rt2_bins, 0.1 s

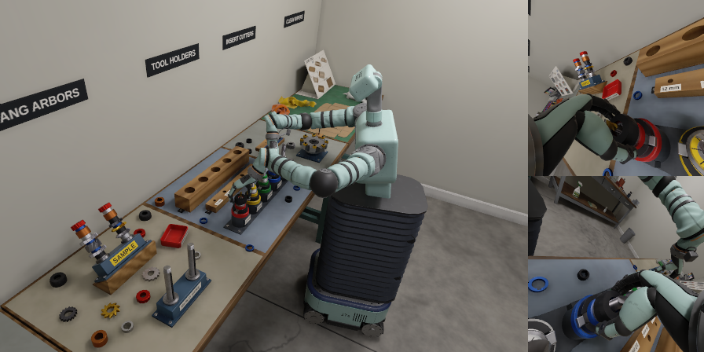R 473 79 130, -1 0 -100, -22 97 0, 54, tips 12 6 105, 20 72 105, 5 72 105. L 551 370 129, 0 -1 -100, -82 -58 1, 54, tips 13 -6 104, 20 -72 105, 5 -72 106. Base. Camera 254 1501 1002, 15 -82 -55, -97 -22 6

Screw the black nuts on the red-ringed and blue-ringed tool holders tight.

0 128 128 128 129 128 166 84 128 128 128 128 128 128 128 128 128 128 128 128 129 127 168 85 128 128 128 128 128 128 128 128 128 128 128 128
